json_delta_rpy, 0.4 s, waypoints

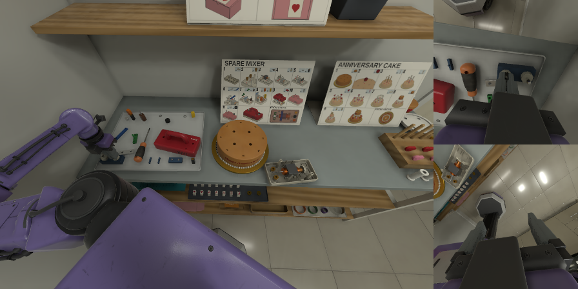R 341 -319 375, 0 0 -100, 0 -100 0, 94. L 179 590 56, 0 0 -100, -45 89 0, 6. Base. Head 31 55. Camera 112 37 625, 49 29 -82, 52 -86 0

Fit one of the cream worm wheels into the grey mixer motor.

{"right": {"position": {"x": 0.0, "y": -0.3, "z": 0.0}}, "left": {"position": {"x": 2.7, "y": -4.3, "z": 50.1}, "rotation": {"roll": 0.0, "pitch": 0.0, "yaw": -0.2}, "grip": 0.00}, "head": {"pan": -0.1, "tilt": 0.0}}
